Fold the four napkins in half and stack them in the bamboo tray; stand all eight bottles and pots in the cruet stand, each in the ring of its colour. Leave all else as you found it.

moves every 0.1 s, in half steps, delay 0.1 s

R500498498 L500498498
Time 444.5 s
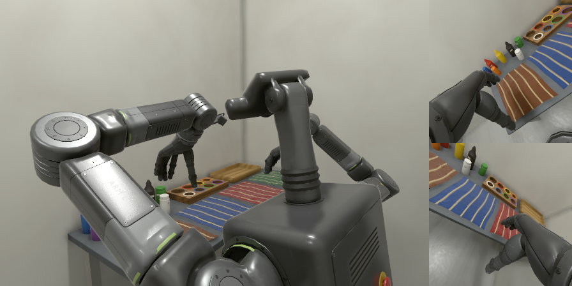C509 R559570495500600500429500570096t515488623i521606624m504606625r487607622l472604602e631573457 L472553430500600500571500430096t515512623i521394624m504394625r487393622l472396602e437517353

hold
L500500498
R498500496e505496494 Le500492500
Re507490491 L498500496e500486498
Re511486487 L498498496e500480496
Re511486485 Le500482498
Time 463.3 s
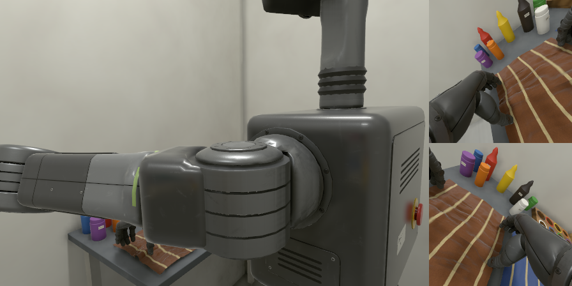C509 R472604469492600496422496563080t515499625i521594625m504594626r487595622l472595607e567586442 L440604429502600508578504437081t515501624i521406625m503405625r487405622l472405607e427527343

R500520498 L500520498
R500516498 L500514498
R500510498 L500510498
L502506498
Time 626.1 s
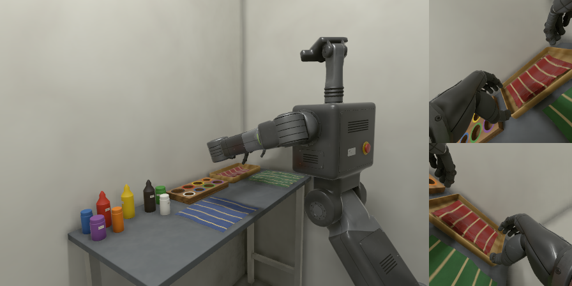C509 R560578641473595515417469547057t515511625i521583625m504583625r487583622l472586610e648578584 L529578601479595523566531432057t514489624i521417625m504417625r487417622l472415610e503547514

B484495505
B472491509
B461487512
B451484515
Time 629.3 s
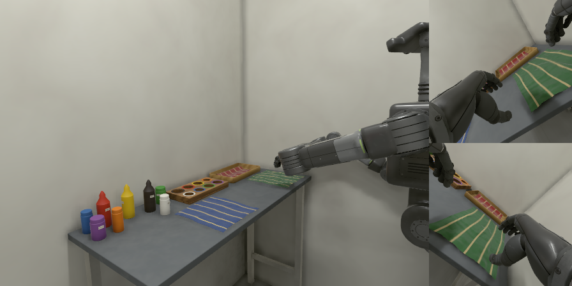C509 R616585607463590524423456547064t515508625i521587625m504586625r487587622l473588609e710586545 L586585565470590531564543437064t515492624i521414625m504414625r487413622l473412610e568552471

R545542516509518513500 L534542527513516511500t500502500m500498500r500498500
R537544513509518513500t500497500i500502500m500503500r500503500l500504499 L528544521513516509500t500503500i500498500m500498500r500498500
R527548510509520513500 L523548514511516509500i500498500m500498500r500498500l499496499
R520548506509518513500i500502500 L515550509511514509500t500502500m500498500r500498500
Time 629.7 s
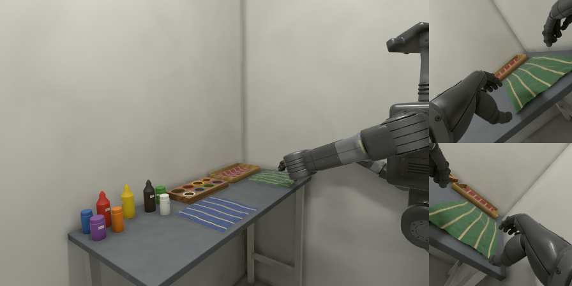C509 R624595611459584535435446554070t515504625i521589625m504590625r487590622l473590609e716592535 L592595571467584542553554434069t515495624i521411625m504411625r487411622l473411609e572557472

R510554501509514513500 L508554505513510511500l499496499e514526495
R504560498511508513500 L502560500515506511500e518530496
R500566498513504513500 L500564498515502511500
R498564500515502515500t500499500 L498562500517500512500
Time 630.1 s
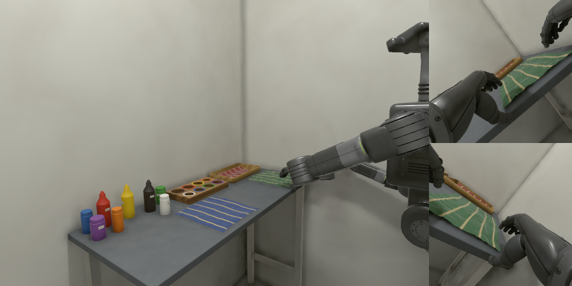C509 R625607611453577543443437552071t515504625i521590625m504590625r487590622l473591609e716597525 L592607572462577551546563438070t515496624i521411625m504410625r487410622l472408608e575563471

R498550500517500517500t500500499 L498550500519500514500e537554485
R498534500517500517500 L500534500519500514500e536554481
R498518500515500515500 L498520498517500512500e530544482
R498510500511500511500 L498510500513500509500e521526490
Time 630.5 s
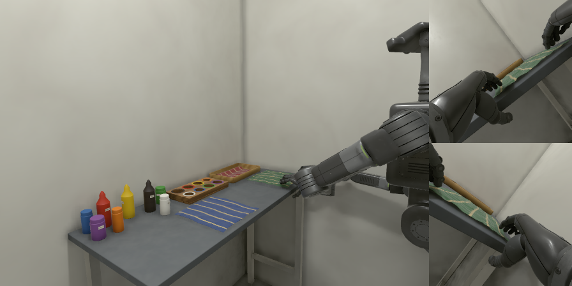C509 R624614612446568549450427546071t515504624i521590625m504590625r487590622l473591609e719596524 L592613573457568559540573445070t515496624i521411625m504410625r487410622l472408608e582573468

Rt500500501
hold
L500498498
hold
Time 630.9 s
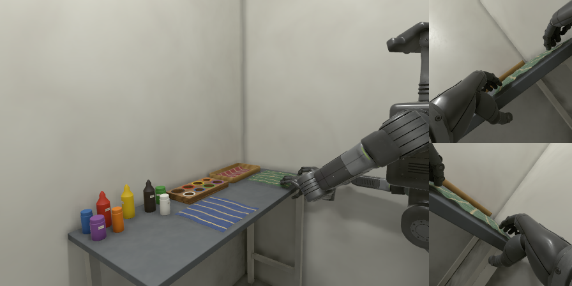C509 R624614612444566551452425544071t515504625i521590625m504590625r487590622l473591609e720596525 L592614573455566561539575447070t515496624i521411625m504410625r487410622l472408608e583574467

hold
R498504498504500504500 L498504498506500503500
R498510498507500509500 L498510500510500505500e518518496
R498514498 L498516500508500505500e523522492
R500512498 L500514498e519520492
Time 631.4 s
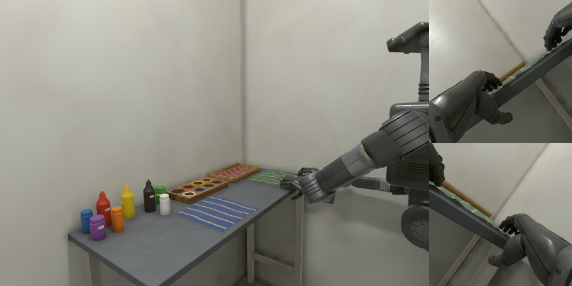C509 R624616612442562553455422542071t515504625i521590625m504590625r487590622l473591609e720595526 L592616573454562563537578450070t515496624i521411625m504410625r487410622l472408608e586577467

R500508498502500500500 L500510496e513514493
R500508498 L500506496e511514493
R500504496i499499500m500499500 L501506494m500501500e509514491
R503502492 L503504492500500500500i499502500m500502500e507514489
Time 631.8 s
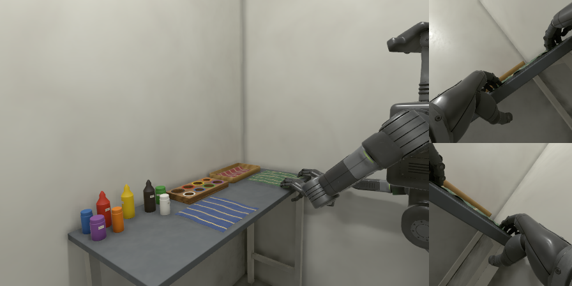C509 R624617612442561554455421541072t515504625i521592625m504592625r487590622l473591609e720595526 L592617573453561564537579451073t515496624i522408625m504408625r487410622l472408608e588579465

R505502490i500497500 L505502490i499503500m500503500
R505502488i500497500m500497500 L505502488i499504500m500504500
R505502488i500496500 L505502486m500505500
R507502487m500496500 L507502487i500505501m500506500
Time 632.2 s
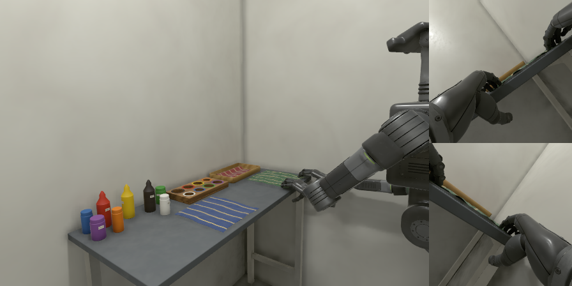C509 R625617611442561554455421541072t515504625i521591625m504592625r487590622l473591609e721596524 L593617571453561564536579451073t515496624i521408625m504407625r487410622l472408608e588581463

R507502487 L507502487
R507502489i500495501m500495501 L507502487i500506501m500507500e503512488
R505502488 L507502487e505516484
R505502488m500495500 L507504487i500506500m500507499e507516485
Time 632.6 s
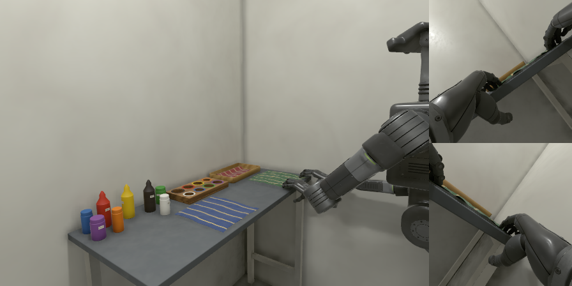C509 R626617609442561554455421541072t515504625i521591626m504591626r487590622l473591609e722596523 L594617570453561564536579451073t515496624i521409626m504408626r487410622l472408608e588582461

R507504487i500495500 L507504487i500507500m500508499e505512488
R507504487m500494499 L507504487
R507504487i501495500 L507504487m500508499
R505504486i501495500 L507504487i501507500
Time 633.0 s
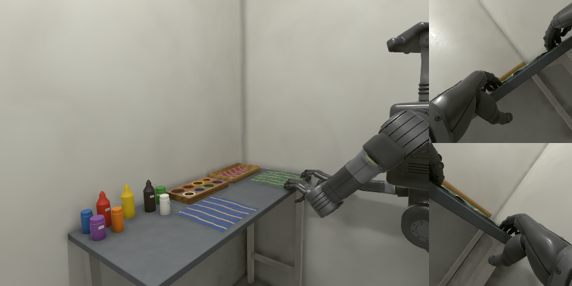C509 R627617608442561554455421541071t515504625i521590625m504590625r487590622l473591609e724596521 L595617568453561564536579451072t515496624i521410625m504409625r487410622l472408608e588584460

R505504486 L507504487m500508500
R505506486i500495500 L507504485
R505506486 L507506485m500508500
R507504487 L507506487
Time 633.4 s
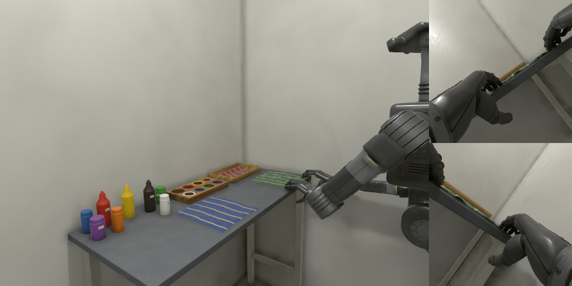C509 R628617606442561554455421541071t515504625i521590625m504590625r487590622l473591609e725597520 L596617566453561564536579451071t515496624i522411625m504410625r487410622l472408608e588585458

R507504487 L507506487
R507506489i500495501 L509506487
R505506488 L509506485i499506501
R505504486 L507506485
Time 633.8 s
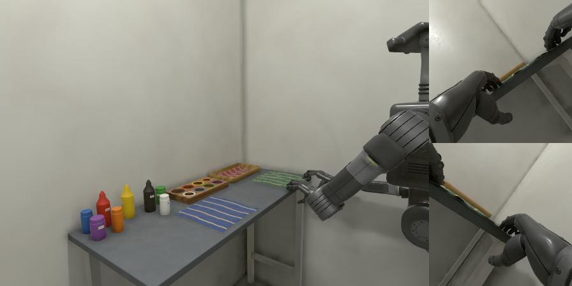C509 R629617604442561554455421541071t515504625i521590626m504590625r487590622l473591609e726597518 L598617564453561564536579451071t515496624i521410625m504410625r487410622l472408608e588585457

R507504487i500494500m500494499 L507506485m500509499
R507506487 L507506487
hold
Li500507500
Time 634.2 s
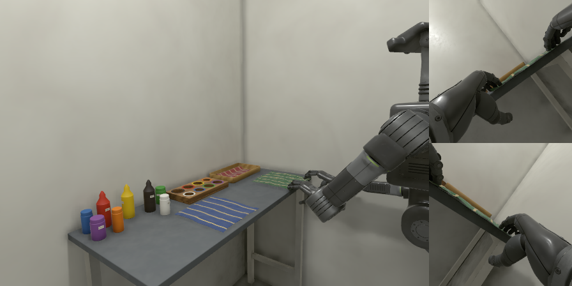C509 R630617603442561554455421541070t515504625i521590625m504589625r487590622l473591609e727597517 L599617563453561564536579451071t515496624i521410626m504410625r487410622l472408608e588586456

hold
Ri501494501
hold
R500504496i500498500m500498500r500497500l499498501 L500504496t500498500i500502500m500503500r500505500l500504501
R498500498t500507500i500495500m500497500r500494500l499495501 L500500496500500500500t500489500i500505500r500506500l500505501
R498498498500500500500t501516500i500491500m500495500 L500498498t501481499i500509500m500506499
R498496500t500502500i500496500r500498500l500499500 L498496498t502470496i500517499m500510499r500503500l500502500
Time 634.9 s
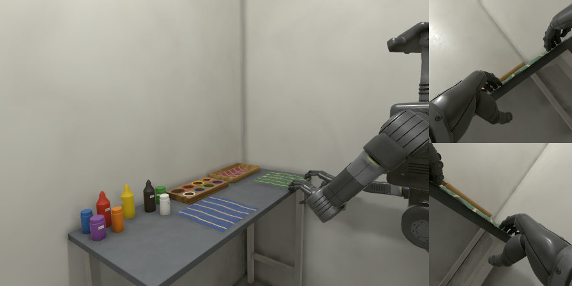C509 R630616603442561554455420541062t515511625i521588626m504588625r487586622l472586610e727597516 L599616563453561564536580451060t515486624i521412625m504411625r487415622l472413609e588586456

R498496500t500500499i500496500m500495501r500497500l500499499 L498496500500500500500t500502500i500499500m500504500r500502500l500502500
R498494500500500500500i500496500m500495500 L498496500t499505501i500501500m500501501r500503500l500503500
R498494500502500502500t500502500i500496500m500495500r500496500l500497500 L498496500502500502500t499514502i500506500m500506501r500503500
R498494500t500503500i500496500m500495500l500498500 L498494502i500507500m500508500l500502500
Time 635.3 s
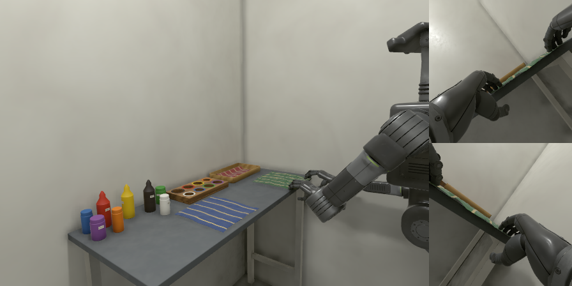C509 R630616603441560554456420541058t515511624i521584626m504584625r487583622l472584609e727597517 L599616563453560564536580452053t515483624i521416626m504415626r487418622l472416609e588586456

R498494500t500505500i500496500m500495500r500495500l500496500 L498494502t500501500i500503500m500505500r500504500l500503500
R498492500i500495500m500495500 L498494500502500500500t500499500m500501500r500504500l500504500
R498492500502500502500t500504500i500495500m500494500r500495500l500496500 L498494500t500490499i500504500m500502499r500504500l500504500
R498492500t500503500i500495500m500494500 L498494500t500499500i500502500m500503500l500501500
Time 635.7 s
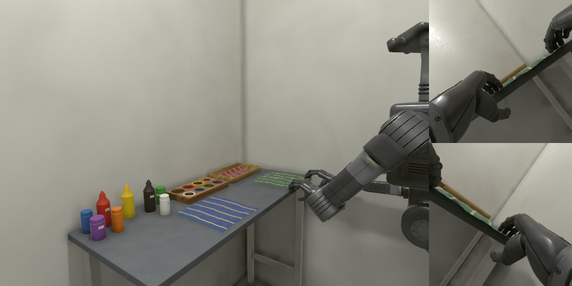C509 R630615603441559554456419540050t515516624i521580626m504580626r487578622l472580609e727597517 L599615564452559565535581453051t515484625i521419626m504419626r487422622l472420609e587586456

R498494500t500504500i500495500m500494500r500496500l500496500 L498494502502500502500t500496500i500505500m500506500r500504500l500504500
R498494500502500500500t500501500i500498500m500498499r500497500l500496500 L498494500t500499500i500505500m500505500
R498494502t500509499i500494499m500496499r500495500l500494500 L498494500t500496500i500505500m500506500r500505500l500504500
R496494502502500502500t500501500i500497500r500497500l500498500 L498494500502500500500i500506500m500505500l500503500
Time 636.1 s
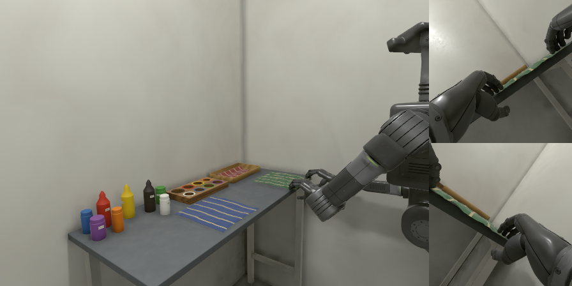C509 R629614603440558555457419539040t515520624i521575625m504575625r487573622l472575609e727597517 L598614564452558566534582453039t515479624i521426626m504425626r487427622l472425609e587586457

R496494502t500504500i500495500m500495500r500496500l500496500 L498494502t500492498i500505499m500503499r500504500l500505500
R496494500502500502500t500502500i500496500m500495500 L498494502502500500500t500499500i500502500m500503500l500501500
R496494500t500503500i500495500m500495500r500496500l500495500 L498494502502500502500t500497500i500505500m500505500r500504500l500505500
R496494500502500502500t500503500i500495500m500495500 L498494502
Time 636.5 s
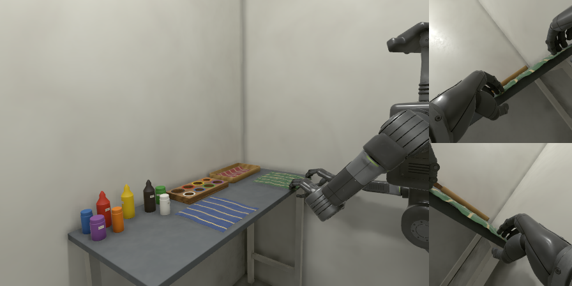C509 R629613604439557556458418538031t515524624i521570625m504570625r487569622l472571609e726597518 L598613564451557566534582454031t515475624i521429625m504429625r487431622l472428609e587585457

R496494500t500503500i500495500m500495500r500495500l500496500 L498494502502500502500t500497500i500505500m500505500r500505500l501505500
R498494500502500502500t500503500i500496500m500496500 L496494502t500497500i500504500m500505500l501503500
R496494502t500504500i500495500m500495500r500496500l501496500 L496494502502500500500t500497500i500505500m500506500r500505500l500504500
R496494502m500496500 L496494500502500500500t500496500r500503500
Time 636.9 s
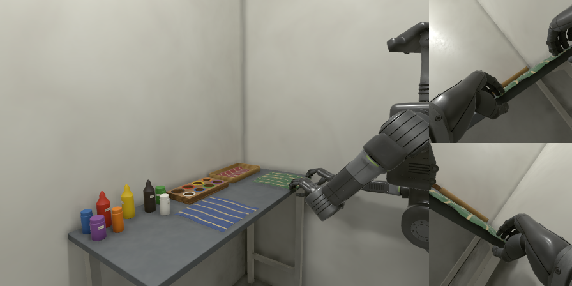C509 R628612604439555556460417537022t515528624i521564626m504565626r487564622l472566609e726597518 L598612565451556567533583455021t515472624i521436626m504436626r487436622l473434609e587585458

R496494502502500500500t500504500i500495500m500494500r500496500l500496500 L498496500t500496500i500505500m500505500r500504500l500505500
R498494500t499504500m500496500l500497500 L498496502502500502500t500496500
R496494502502500502500t499504500i500495499m500495499r500495500l500496500 L496494502t500496500i500505500m500506499r500504500l500504500
R496494502t500504500m500496499l500497500 L496494502502500500500t500496500
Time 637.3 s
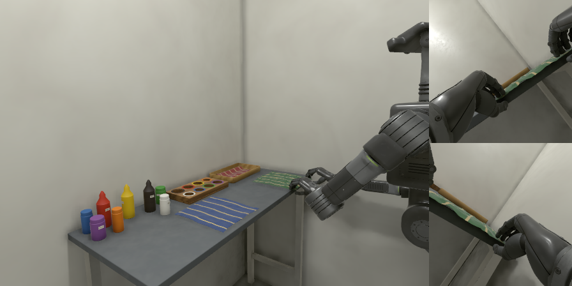C509 R628611605438555557460416537013t515532624i521560626m504560626r487560622l472562609e726597518 L597611566450554567532584456013t515468624i521440626m504439626r487440622l472439610e587585458

R496494502502500502500t500504501i500494500m500494500r500494499l500495500 L496494502502500500500t500496500i500506499m500506499r500506500l500506500
R496494500t500504500m500495500r500494499l500495500 Lt499496500i500506499m500506499r500506500l500506500
R498496500t500505500i500495500m500495500r500494500l500495500 L498496500502500502500t499496500i500505500m500506500r500506500l500506500
R498498500t500506499i500494499m500494499r500495500l500495500 L498498500t500496500i500505500m500506500r500506500l501506500
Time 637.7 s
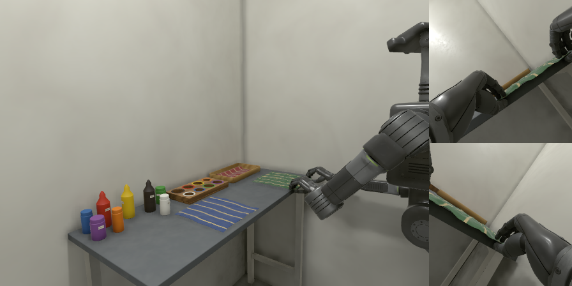C509 R628610605438553557461415536003t515536625i521555626m504555626r487553621l472556609e725597519 L597610566450554568532584457003t515463624i521446625m504444626r487447622l472445610e587584458

R498496500i500494499m500494499r500495500l500495500 L498496500t500495500i500506499m500507499r500506500l501506500
R498494500t500506500i500494499m500498499l500495500 L498494500500500498500t500494500i500506499m500508499e494492505
R498490500t500506500i500494499 L496490502t500493499i500506498m501503498e492492505
R496484500498500498500t500508500 L496484502498500498500t500491499m501502498
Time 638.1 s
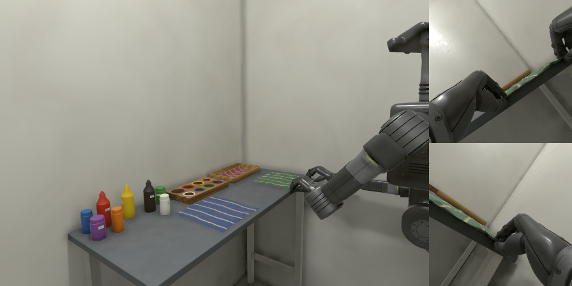C509 R627609605438553557461415536000t515539625i522551626m503553626r487548622l472550609e725597519 L597609566450553568531585457000t515462626i521449626m503449627r487453622l473451610e586583459

R496476500t501509498i499496499m501498499 L498478502t501484495i499508497m501507497r501501499
R496472500498500498500t502511496i499494498m501497499 L498474500498500498500t503472488i498514494m501510496r501503498
R496474500t502513496i499492497m500495499 L498476500498500498500t505462480i497520491m501513494r501504498
R496478500498500498500t502514496i499491497m500494499 L496478502
